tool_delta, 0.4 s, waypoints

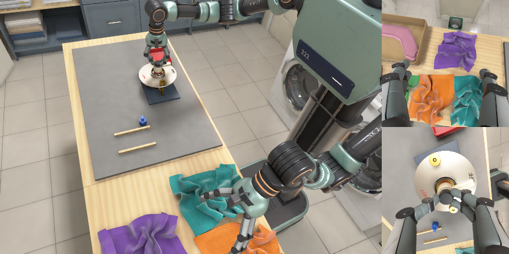R -93 770 981, 0 100 0, 100 0 7, 18, tips 0 -18 145, 12 17 146, -12 17 147. L 116 654 229, -52 82 -26, -45 0 89, 126, tips 0 75 145, 12 -74 147, -12 -74 147. Base. Camera 933, 6 78 62, 100 -7 0

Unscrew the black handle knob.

R500500498500500486485t500517492i500488496m500488496 L500500500 B500500500
